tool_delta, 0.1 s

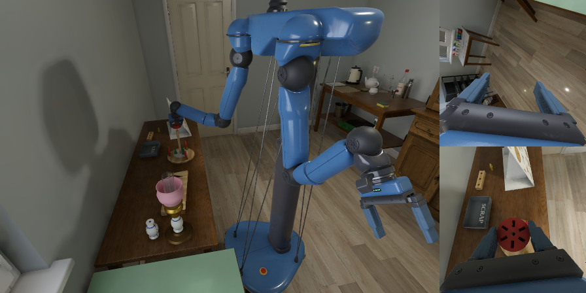R -344 634 1432, -21 78 59, 94 0 34, 64. L 396 439 328, 24 73 -63, -40 67 62, 94. Base. Camera 1668, -2 50 86, 100 5 0

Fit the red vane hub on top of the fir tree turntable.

R495500506500500500490 L500500500 B500500500
